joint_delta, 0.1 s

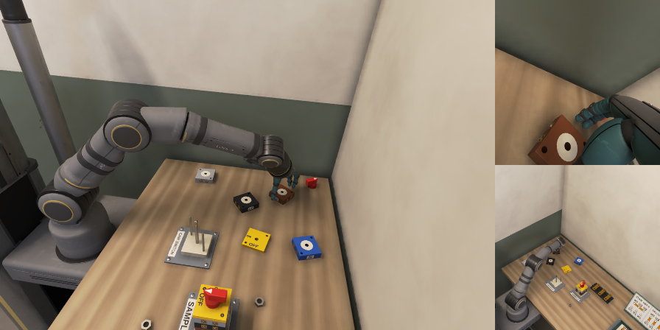R joints -9 35 9 76 27 43 -55, 574 215 866, -1 0 -100, 58 81 0, 76, tips 13 -5 105, 18 84 106, 3 84 105. Torso joints 414. Base. Camera 526 -449 1402, -8 82 -57, 99 13 6

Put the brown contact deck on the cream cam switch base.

R503505503509503487492499t500500500i500500500m500500500 B500500500
